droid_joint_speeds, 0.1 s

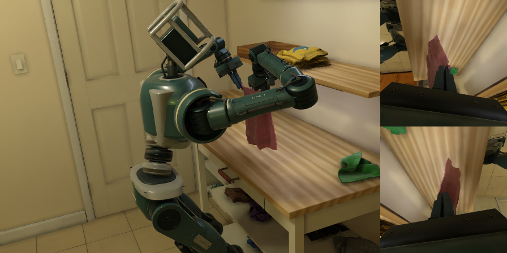R joints 104 33 -75 118 93 -83 -5, 399 -21 1083, 31 33 -89, -94 0 -33, 3. L joints 88 67 -57 124 103 -87 -34, 397 206 1082, 31 -37 -87, 94 0 34, 3. Torso joints 347. Base. Camera -376 -1358 1524, 30 89 -33, 93 -35 -9

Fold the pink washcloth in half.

[0.01, -0.02, 0.00, -0.02, 0.01, -0.01, 0.00, 0.99, 0.01, -0.01, 0.01, -0.03, 0.00, -0.03, -0.05, 0.97, 0.000, 0.000, 0.000, 0.00]
